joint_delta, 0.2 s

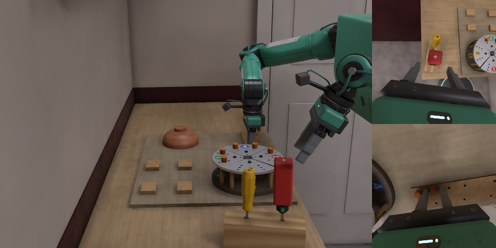R joints 69 45 -92 125 -112 85 -95, 429 -156 39, 1 0 -100, -6 -100 0, 31. L joints 123 99 -111 136 83 -74 24, 435 415 252, 47 -12 -87, -25 -97 0, 70. Torso joints 692. Base. Camera 743 1322 635, -5 -95 -32, -100 6 -2

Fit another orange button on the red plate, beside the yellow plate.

R500500500499500500500469 L500500500500500500500501 B500500500
